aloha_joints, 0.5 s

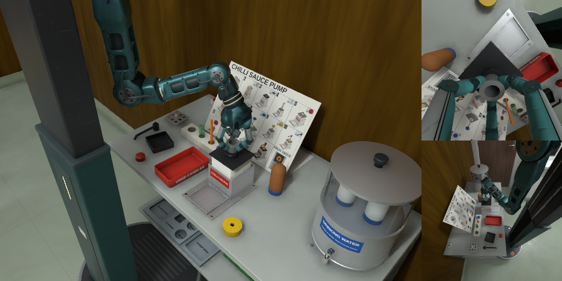R joints 46 -5 114 -18 -77 -151, 282 -246 184, -1 6 -100, -24 97 6, 26, tips 0 -21 151, 18 10 151, -18 11 151. Torso joints 835. Base. Camera -382 -836 907, 54 56 -62, 72 -69 1
[0.797, -0.081, 1.985, -0.309, -1.338, -2.629, 0.17, 0.000, -0.021, 0.151, 0.018, 0.010, 0.151, -0.018, 0.011, 0.151, 0.835, 0.000, 0.000, 0.000]

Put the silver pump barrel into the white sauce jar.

[0.797, -0.088, 1.952, -0.313, -1.296, -2.615, 0.07, 0.000, -0.015, 0.149, 0.007, 0.006, 0.146, -0.007, 0.006, 0.146, 0.835, 0.000, 0.000, 0.000]
